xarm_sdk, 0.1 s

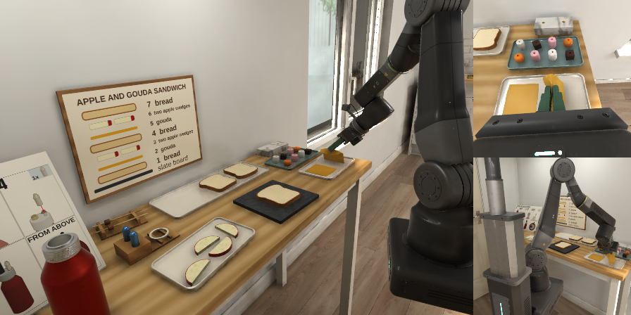R 379 -362 922, 69 -18 -71, -25 -97 0, 4. Base. Camera 247 775 1294, 42 -85 -34, -91 -42 -7
arm.set_servo_cartesian([378.6, -361.9, 922.3, -179.7, -45.1, -15.0])
arm.set_gripper_position(30)
base.move(0.0, 0.0, 0.0)

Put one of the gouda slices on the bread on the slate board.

arm.set_servo_cartesian([379.6, -362.1, 935.4, -179.9, -45.2, -14.8])
arm.set_gripper_position(51)
base.move(0.0, 0.1, 0.0)
